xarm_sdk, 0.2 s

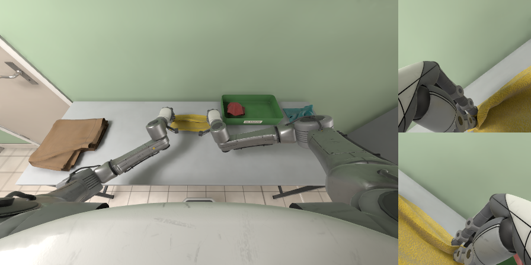R 631 -65 844, 40 3 -91, 91 6 40, 0, tips 17 40 135, 28 55 136, 6 57 136, -11 51 132. L 647 169 844, 40 -3 -91, -91 6 -40, 0, tips 17 -41 135, 28 -54 136, 7 -59 137, -12 -51 132. Base. Head 0 57. Camera 125 0 1495, 54 0 -84, 0 -100 0
right.set_servo_cartesian([631.0, -65.1, 843.7, 156.2, 0.0, 93.8])
right.set_gripper_position(0)
right.move_thumb(16.7, 40.0, 134.8)
right.move_index(27.7, 54.8, 136.0)
right.move_middle(6.3, 57.3, 136.5)
right.move_ring(-11.1, 51.5, 131.7)
left.set_servo_cartesian([646.9, 169.0, 843.6, -156.2, 0.1, -93.9])
left.set_gripper_position(0)
left.move_thumb(16.9, -41.1, 134.7)
left.move_index(27.5, -54.0, 135.7)
left.move_middle(6.9, -58.5, 136.7)
left.move_ring(-11.5, -51.3, 131.7)
base.move(0.0, 0.0, 0.0)
head.move(0.0, 57.2)

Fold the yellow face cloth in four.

right.set_servo_cartesian([631.0, -65.8, 838.7, 156.2, 0.0, 93.8])
right.move_thumb(19.7, 63.0, 125.9)
right.move_index(21.4, 40.8, 129.9)
right.move_middle(6.0, 48.8, 132.0)
left.set_servo_cartesian([646.8, 169.3, 838.6, -156.1, 0.2, -93.8])
left.move_thumb(19.6, -63.1, 125.9)
left.move_index(21.5, -40.0, 129.7)
left.move_middle(6.1, -49.4, 132.1)
left.move_ring(-11.5, -52.1, 131.6)
base.move(0.0, 0.2, 0.0)
head.move(0.1, 57.2)
